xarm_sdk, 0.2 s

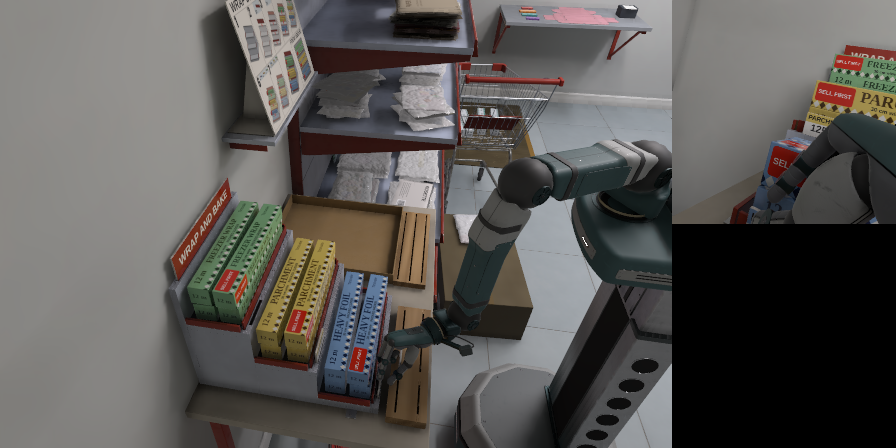R 568 376 929, 38 61 -69, 84 9 53, 7, tips 17 28 124, 16 54 126, 7 45 62. Base. Camera 556 987 1845, 15 -77 -62, -98 -19 -1
arm.set_servo_cartesian([567.6, 375.6, 929.1, 142.5, -28.9, 116.1])
arm.set_gripper_position(60)
arm.move_thumb(17.4, 28.1, 124.5)
arm.move_index(16.3, 54.5, 126.2)
arm.move_middle(6.6, 45.3, 62.3)
base.move(0.0, 0.0, 0.0)

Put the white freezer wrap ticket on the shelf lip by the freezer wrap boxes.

arm.set_servo_cartesian([556.3, 355.8, 943.4, 154.8, -25.3, 110.0])
arm.set_gripper_position(68)
arm.move_thumb(16.4, 27.0, 124.5)
arm.move_index(16.3, 53.9, 125.9)
